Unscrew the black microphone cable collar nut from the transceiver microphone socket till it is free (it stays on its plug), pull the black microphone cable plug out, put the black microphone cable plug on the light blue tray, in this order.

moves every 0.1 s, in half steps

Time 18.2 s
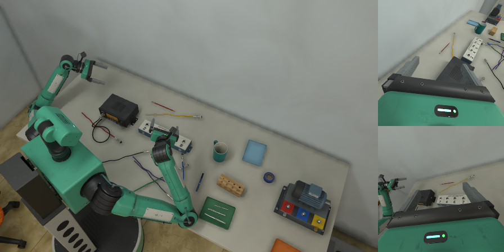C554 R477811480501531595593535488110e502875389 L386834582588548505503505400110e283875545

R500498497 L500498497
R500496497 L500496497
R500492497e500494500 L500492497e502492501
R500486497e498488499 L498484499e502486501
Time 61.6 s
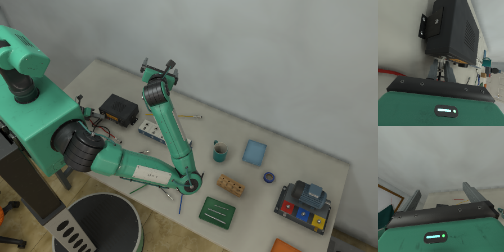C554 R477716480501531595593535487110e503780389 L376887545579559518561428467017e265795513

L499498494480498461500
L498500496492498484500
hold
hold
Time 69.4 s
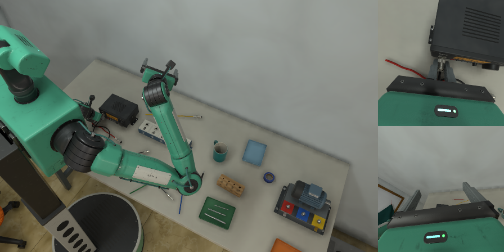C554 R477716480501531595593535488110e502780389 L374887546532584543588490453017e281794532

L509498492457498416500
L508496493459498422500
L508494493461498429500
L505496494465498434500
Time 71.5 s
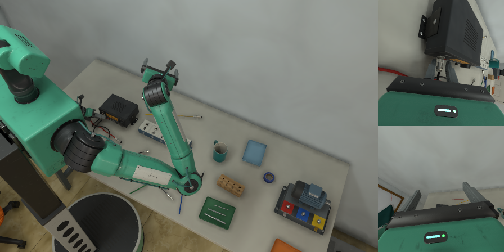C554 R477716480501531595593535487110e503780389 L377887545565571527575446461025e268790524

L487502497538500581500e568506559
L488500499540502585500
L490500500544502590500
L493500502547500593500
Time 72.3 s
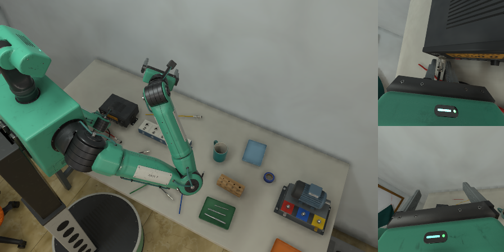C554 R478716480501531595593535487110e503779389 L373886547470558576561572468025e310809527

L497496498517500536485
L498498499508500516500
hold
hold
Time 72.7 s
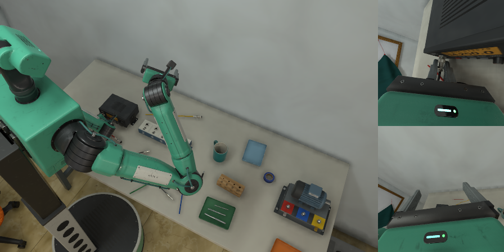C554 R477716480501531595593535487110e503779389 L372885547461546580548584475017e317812525

L501502498493500487500
L502504497481500462500
L504506495468500437500
L507506495459500420500
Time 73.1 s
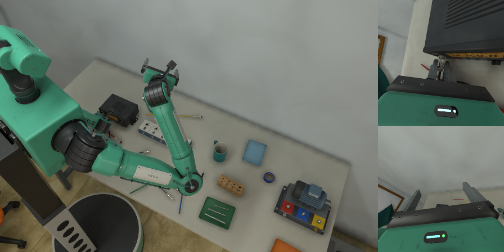C554 R478716480501531595593535488110e503780389 L373886547475563573566567465017e307808528

L508506493453500410500
L509504492453498407500
L509502492453498410500
L509500492455498411500
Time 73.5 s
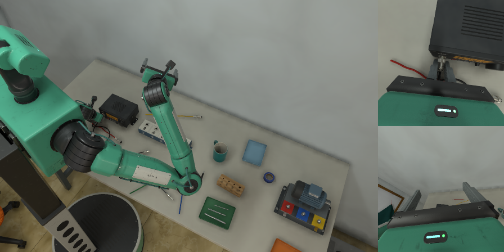C554 R477716480501531595593535488110e502780389 L374887546525585547588500453017e281794532

L509498492457498416500
L509496492458498424500
L509494495461498429500
L507496495465498434500
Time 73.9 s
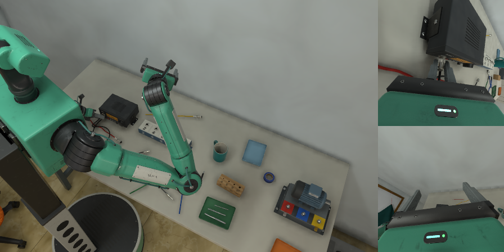C554 R477716480501531595593535488110e503780389 L376887545571567523570439463017e266791521

L502496494467498441500
L498498496478498460500
hold
hold
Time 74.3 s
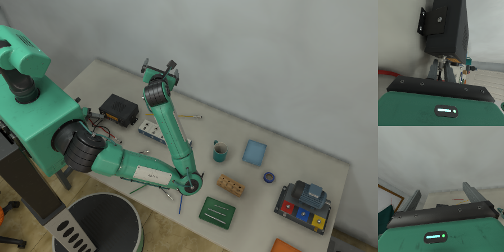C554 R478716480501531595593535487110e503779389 L377886544588546514548416475017e266801502

hold
L497502498500500500510
L497502498500500500508
hold
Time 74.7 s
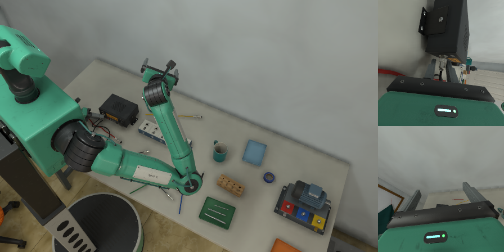C554 R477716480501531595593535487110e503780389 L376887544588546514548416475026e266801502

L501500498508500519500
L503500500521500544500
L502498504532500560500e512430637
L495502503537498567500
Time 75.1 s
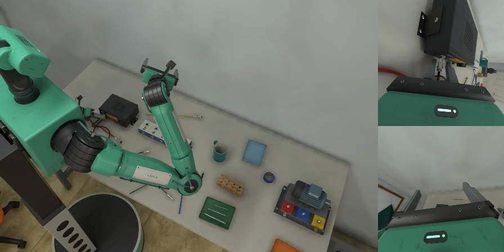C554 R477716480501531595593535487110e503780389 L377887545574564522567435465025e266793518

L489504501536500574500e558466604
L487502500540500579500
L488500499540500585500
L490500500544500590500
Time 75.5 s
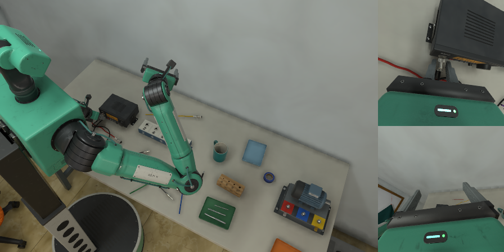C554 R477716480501531595593535487110e503779389 L374887546531584544588492454025e279792533

L492498504546500594500
L495496503547500593500
L496494502547500590500
L497494500541498578500
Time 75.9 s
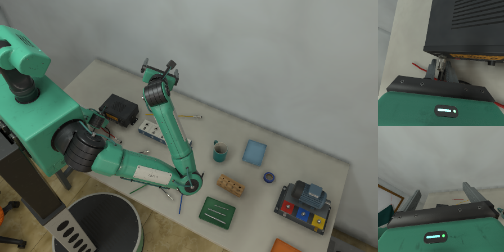C554 R478716480501531595593535487110e503779389 L373886547479567571570561463025e305806530

L498494499530498559500
L498496499520498536485
hold
L498500499502500504500
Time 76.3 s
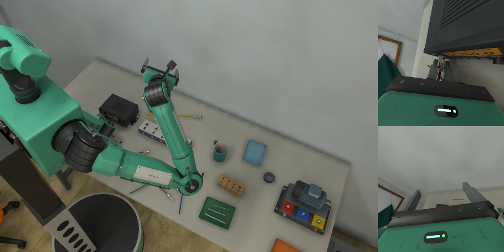C554 R478716480501531595593535487110e503779389 L372885547461546580549584475017e318811526

L500502497
L501504496493500487500
L504504495481500462500
L504506495467500439500
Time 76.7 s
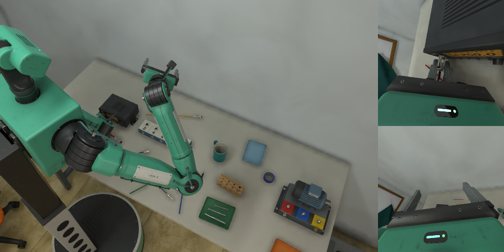C554 R478716480501531595593535488110e503779389 L373886547467554577557577471017e313810527

L506506492457500418500
L507506491453500410500
L509504492453500407500
L510502490453498407500
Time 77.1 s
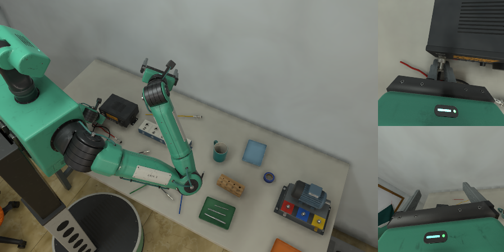C554 R477716480501531595593535488110e503780389 L374887546512583554587518454017e288797533

L510500490453498410500
L509498492456498417500
L509496492461498429500
L508496493467498439500
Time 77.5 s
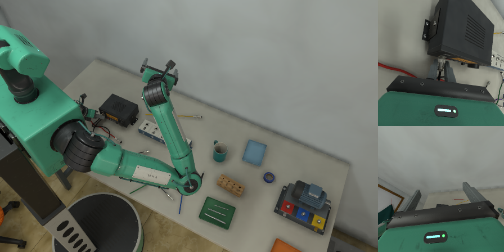C554 R477716480501531595593535488110e503780389 L375887545561574529578453458017e270788528

L506496492467500441500
L503496492469500443500
L499498494473498451500
L498500496485498473500
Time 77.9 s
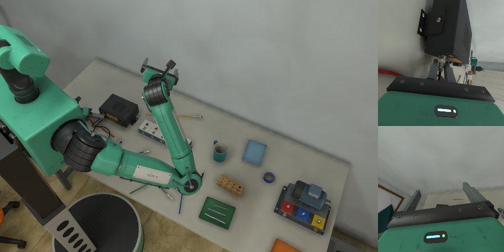C554 R477716480501531595593535487110e503780389 L377886544586548515551418473017e265800503

hold
hold
L498498499500500500500
hold
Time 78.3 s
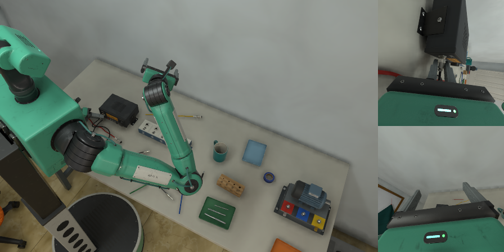C554 R477716480501531595593535487110e503780389 L377886544588546514548416474017e266802501

hold
hold
L497498500500500500510
L497498500500500500508
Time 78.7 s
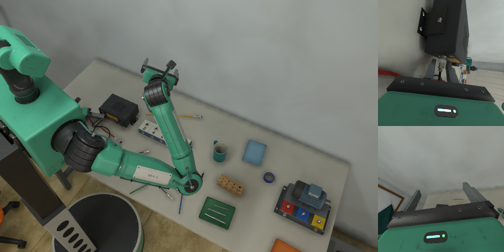C554 R477716480501531595593535487110e503779389 L376886544588546514548416474027e266801502

hold
L500502497506500515500
L502504497518500539500
L501502498528500555500e509430634
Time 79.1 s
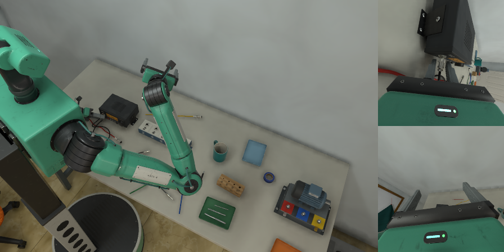C554 R477716480501531595593535487110e503780389 L377887544578559519562428467025e265797509

L495500503535498563500e531436633
L489504501536498571500e547466595
L487502500536500577500e560500560
L488500499540500582500
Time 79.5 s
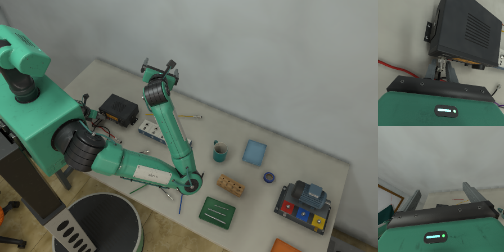C554 R477716480501531595593535487110e503779389 L375887546541583539587478455025e273790530

L490500500543500587500
L493500499545500591500
L495498503547500595500
L495494503547498593500
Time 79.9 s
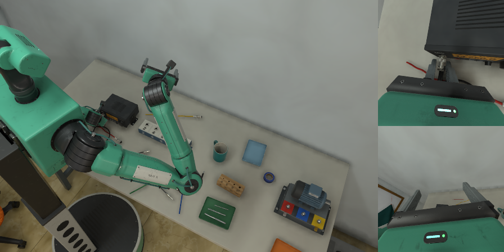C554 R477716480501531595593535487110e503779389 L373887547488574566577550459025e295803530

L496492502543498582500
L498492499534498564500
L498494499522500543485
L498498499511500521500
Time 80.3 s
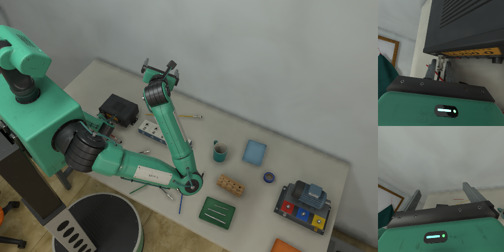C554 R478716480501531595593535487110e503779389 L372885547462547580549583474018e315811525

hold
hold
L501502498496500492500
L502504497485500470500
